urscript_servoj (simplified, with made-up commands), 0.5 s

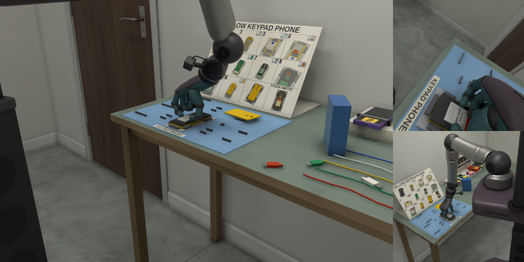R joints 30 86 -5 78 -124 -50 30, 427 -134 11, -13 4 -99, 31 95 0, 16, tips 17 25 107, 17 67 108, 7 43 70, -10 41 63, -21 39 57. Torso joints 822. Base. Camera -418 -607 366, 82 43 -37, 46 -89 -2
servoj([0.5289, 1.4969, -0.0949, 1.3564, -2.1680, -0.8762, 0.5217])
rq_move(213)
set_thumb([0.017, 0.025, 0.107])
set_index([0.017, 0.067, 0.108])
set_middle([0.007, 0.043, 0.070])
set_ring([-0.010, 0.041, 0.063])
set_little([-0.021, 0.039, 0.057])
set_torso([0.822])
set_base([0.000, 0.000, 0.0000])

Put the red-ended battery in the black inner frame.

servoj([0.5286, 1.4887, -0.0958, 1.3645, -2.1676, -0.8765, 0.5215])
rq_move(205)
set_thumb([0.017, 0.023, 0.107])
set_index([0.017, 0.070, 0.108])
set_middle([0.007, 0.043, 0.073])
set_ring([-0.010, 0.041, 0.065])
set_little([-0.021, 0.039, 0.059])
